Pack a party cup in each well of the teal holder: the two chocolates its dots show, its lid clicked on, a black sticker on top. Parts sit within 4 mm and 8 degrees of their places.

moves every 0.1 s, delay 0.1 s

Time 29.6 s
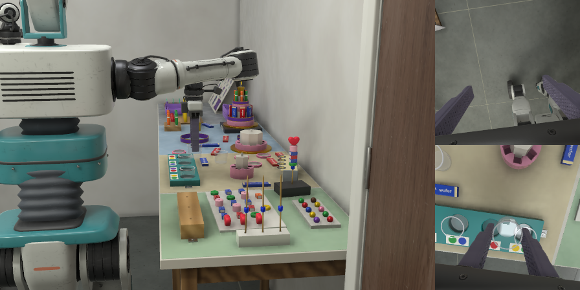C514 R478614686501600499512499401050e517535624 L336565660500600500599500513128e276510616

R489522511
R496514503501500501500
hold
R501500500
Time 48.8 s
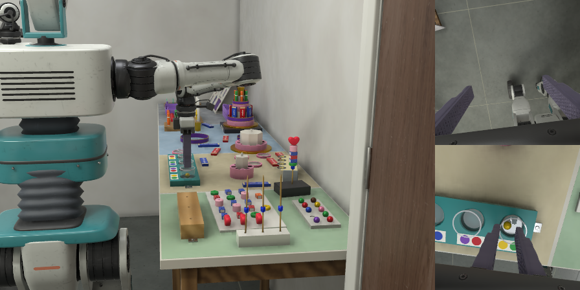C514 R473626674501600500512500401028e520538619 L336565660500600500599500513128e276510616

R500496500
R501492499
R507488493
R516487486
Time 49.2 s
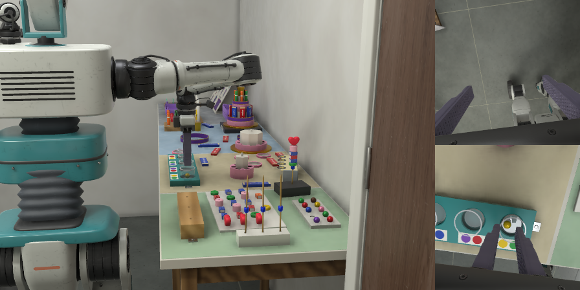C514 R475623673501600500512500401028e521537617 L336565660500600500599500513128e276510616

R527489477
R536493470
R540497466
R541500465e506518445
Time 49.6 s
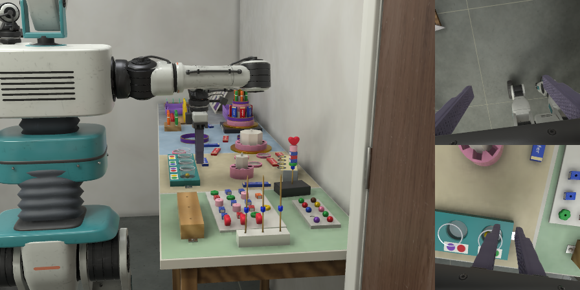C514 R489619661500600501512501401028e527542597 L336565660500600500599500513128e276510616

R541501465
R540501466
R540500465
R541500465e491511453
